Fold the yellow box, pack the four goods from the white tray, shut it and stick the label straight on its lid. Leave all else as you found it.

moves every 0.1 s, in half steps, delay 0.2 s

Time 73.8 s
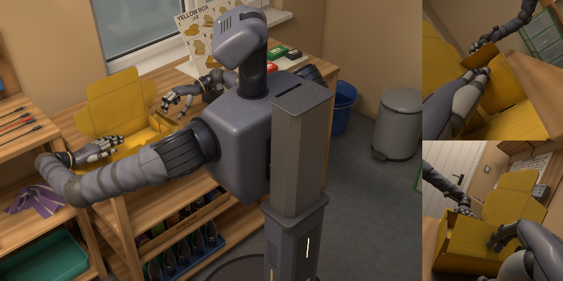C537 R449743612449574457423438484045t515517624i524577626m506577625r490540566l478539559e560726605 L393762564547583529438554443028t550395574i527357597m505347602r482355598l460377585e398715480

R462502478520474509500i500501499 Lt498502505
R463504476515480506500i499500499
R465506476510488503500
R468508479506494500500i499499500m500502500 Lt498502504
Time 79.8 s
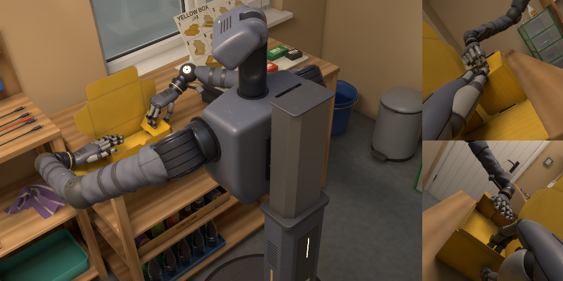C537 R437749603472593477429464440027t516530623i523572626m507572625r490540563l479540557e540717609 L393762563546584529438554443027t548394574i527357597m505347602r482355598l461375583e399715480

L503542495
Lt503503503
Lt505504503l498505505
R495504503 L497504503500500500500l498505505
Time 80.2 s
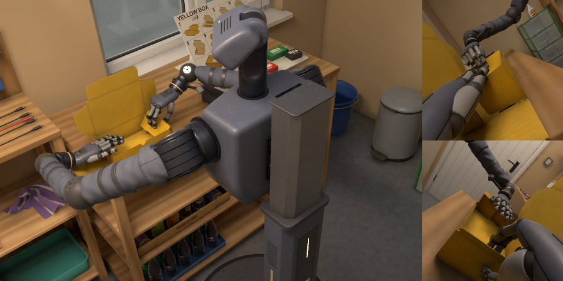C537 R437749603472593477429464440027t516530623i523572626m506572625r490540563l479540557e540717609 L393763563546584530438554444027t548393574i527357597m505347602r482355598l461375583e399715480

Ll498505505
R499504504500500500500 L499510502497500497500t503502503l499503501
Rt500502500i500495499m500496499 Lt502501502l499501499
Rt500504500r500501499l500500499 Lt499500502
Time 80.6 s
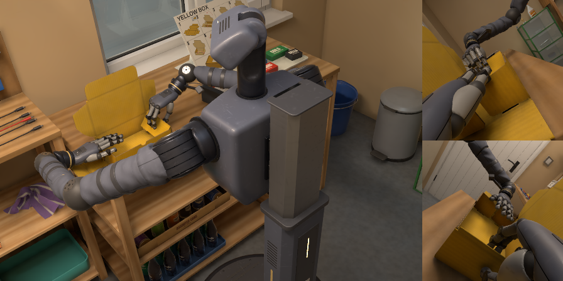C537 R437749603472593477429464440025t516530623i523570625m507570625r490540563l479540557e540717609 L393761564546583531437555445029t552396575i527357597m505347602r482355598l460380589e399715479

Rt500505499i500494499m500495499 L502512501t501502501l500498497
Rt500506499i499493499m499494499 L505522497494500500500t500502501
R503504505501500498500t500507498i499492498m499494498r500500499l500500499 L508538494490500499500t502502501l501498498
R505504505t500508498i499492498m499493498 L508540492490500499500t502502502l500498497
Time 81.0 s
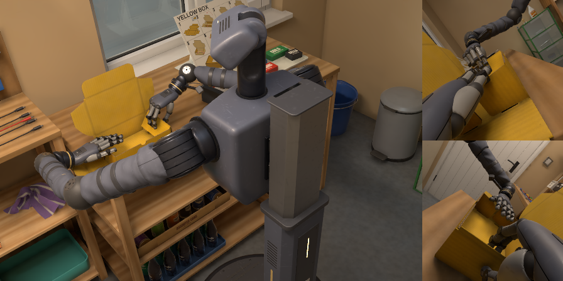C537 R437749603472593477429464440023t516532623i524569625m507569625r490541562l479540556e540717609 L393762564547583530438555444028t551395575i527357597m505347602r482355598l459380586e399715480

Rt501508498i499491498m500492498 L506538491l500501502
Rt501507498i499491498r499500499 Lt502502504
Rt501508498i499490498m500492497l500500499 Lt501502505l500503505
Rt501509497i499490498m500491497r500501499 Lt500503505l500504506
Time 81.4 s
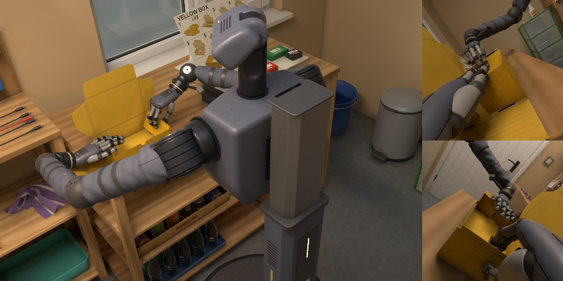C537 R437749603472593477429464440016t516536622i523567625m506567625r490541561l478540555e540717609 L393763564547583528439554442027t549393572i527357597m505347602r482355598l460375581e399716481

Rt501511497i499489498m500490497r500501499 Lt502504505
Rt501512496i499488497 Ll500506507
Rt501513495m499489496r500500499l501501499 Lt502504505
Rt502514495i498487496 Lt502504506l499506507
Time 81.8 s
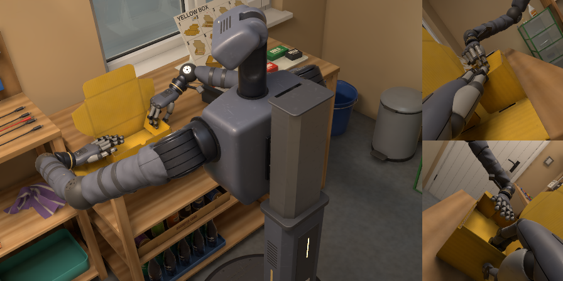C537 R437749603472593477429464440014t516537622i523566626m506566625r490541560l478540555e540717609 L393763564547584529438554443027t549393573i527357597m505347602r482355598l460375582e399716480

Rt502515494m499488495 Ll499506507
R499504504t502516494i498486496r500500499l500500499 Lt502504506
Ll500504505
Rt502518493i498486495m500487495r500501499 Ll500504505
R499508504t502519492i498485495m500487494 L504532493t502504505
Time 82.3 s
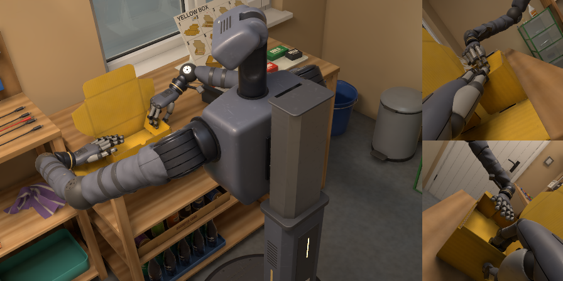C537 R437749603472593477429464440013t516537622i523565626m506565625r490542559l479541553e540717609 L393763564547583529438554443028t549394574i527357597m505347602r482355598l460378585e399716480

R499516504t503520492m500486494r500501499l500500499 L504510493
R499524504t503521491i499484495l500501499 L503488490490500499500t503503504l500504505
R499532504i498484494m499486494r500500498 L494470484490496497500t503503503
R499540502501502496500t502521490l500501499 L478456474493486494500t505501499l501502502e484474450
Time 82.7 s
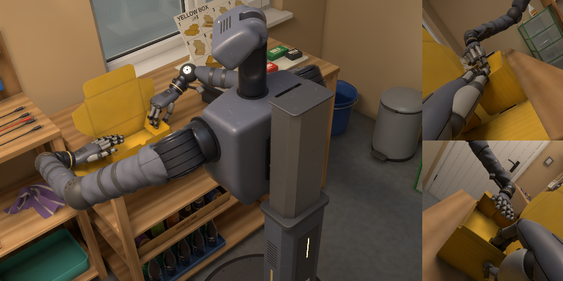C537 R437749603472593477429464440012t516538622i523565625m506565625r490542558l478541553e540717609 L393762563547584528438553442029t548396577i527357597m505347602r482355598l459379587e399715479

R498546499503502495500t502519491 L461456452490476489500t504499496l500497497
R496552499504500493500t502517493i498485495r499501499 L446464436487470488500t503498495l500496496
R494560498504500491500 L443470435485468486500l500497496
R495566497503500488500 L448476447485468486500
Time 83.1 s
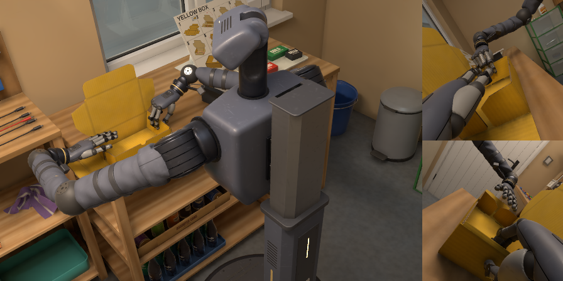C537 R438751604472593478429464440007t516542620i523564625m506564624r490543557l478542551e540718609 L390753556547584527446551433031t554398578i527357597m505347602r482355598l460381589e396711469

R495568497504500486500 L457488466485468486500l501500500
R493570496504500485500 L465496483483466485500l500501501
R493568496503502482500 L469502492483466485500l499498497
R495566497500502484500 L470504494485468488500l499497496e501476465
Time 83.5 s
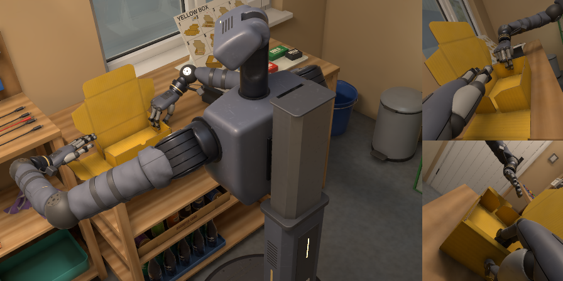C537 R438752604474595482428468438003t517542619i523560624m506560623r489544557l478542551e540717609 L380746544548583529470547417029t555396574i527357597m505347602r482355598l461379588e395705454

L470504496485468488500
L470504496485468486500
L472506497485468486500
L472504497485468488500
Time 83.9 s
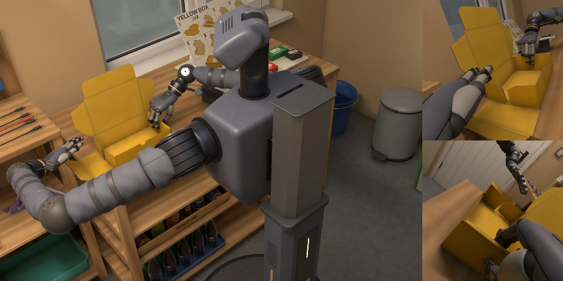C537 R437752604476596486427473437004t517541620i523560624m506560623r489544556l478542551e539716609 L375745541548582532496538408029t555396574i527357597m505347602r482355598l460380588e395701446

L472504497485468488500
L470504496485468486500
L470506496485468486500
L470504496485466488500
